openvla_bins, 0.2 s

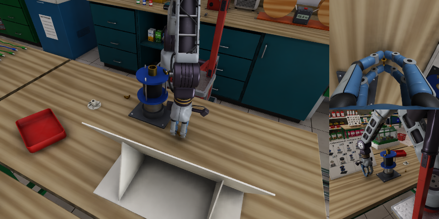R 56 84 785, -3 75 66, -26 63 -73, 0, tips 19 -6 146, 18 7 146, -18 5 145, -18 -5 145. Base. Camera 611, 3 -75 -66

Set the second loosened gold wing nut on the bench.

128 133 132 128 128 128 0 128 118 133 128 143 136 128 142 136 128 114 136 128 128 128
